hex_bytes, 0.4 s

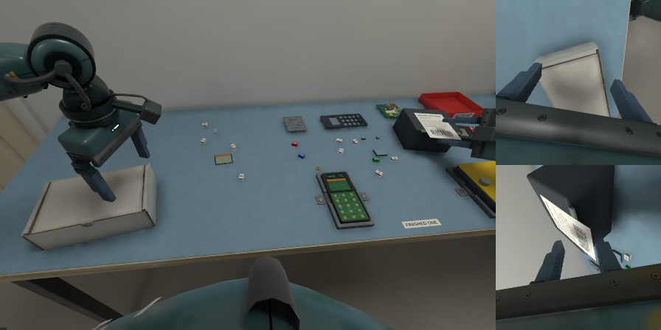R 518 372 482, -33 51 80, -8 83 -56, 43. L -225 318 290, -1 100 0, -25 0 -97, 100. Base. Head 4 46. Camera 459, 0 72 70, 100 0 0

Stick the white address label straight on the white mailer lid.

7D57DF7AF800800800FFF800800800800800800169800800800800800
